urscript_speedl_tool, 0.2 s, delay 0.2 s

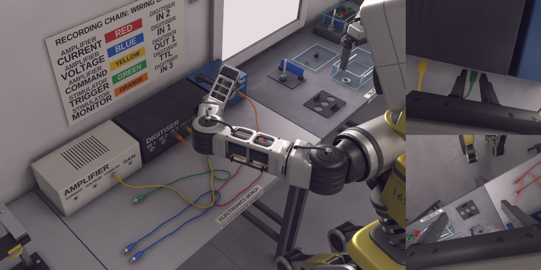R 461 733 1103, 0 100 0, -88 0 -48, 110. L 25 985 1143, -24 94 24, 71 0 70, 27. Base. Camera 1821, 0 69 73, 100 0 0

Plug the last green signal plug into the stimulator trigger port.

speedl(in_tool([0.000, 0.000, 0.000, 0.00, 0.00, 0.00]), a=5) # right
rq_move(0) # right
speedl(in_tool([-0.007, 0.000, -0.052, 0.00, 0.00, 0.00]), a=5) # left
rq_move(191) # left
set_base([0.000, 0.000, 0.00])
